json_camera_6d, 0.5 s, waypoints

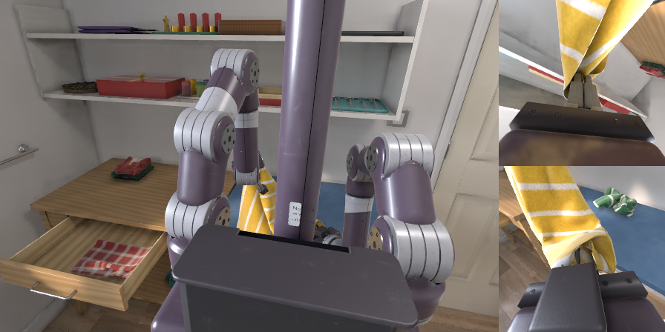R 210 233 968, -34 -9 94, 88 -37 29, 6. L -2 -26 959, 2 -20 98, -93 36 10, 6. Base. Camera 1537, 1 -91 -42
{"right": {"position": [0.210, 0.233, 0.968], "rotation": [-0.322, -0.924, -0.205, 0.884, -0.371, 0.285], "gripper": 0.006}, "left": {"position": [-0.002, -0.026, 0.959], "rotation": [0.377, 0.908, 0.180, -0.926, 0.365, 0.099], "gripper": 0.006}, "base": [0.000, 0.000, 0.000]}

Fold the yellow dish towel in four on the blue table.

{"right": {"position": [0.254, 0.208, 0.953], "rotation": [-0.448, -0.884, -0.132, 0.877, -0.463, 0.126], "gripper": 0.000}, "left": {"position": [-0.017, -0.007, 0.976], "rotation": [0.068, 0.985, 0.157, -0.996, 0.057, 0.074], "gripper": 0.007}, "base": [0.000, 0.000, 0.000]}
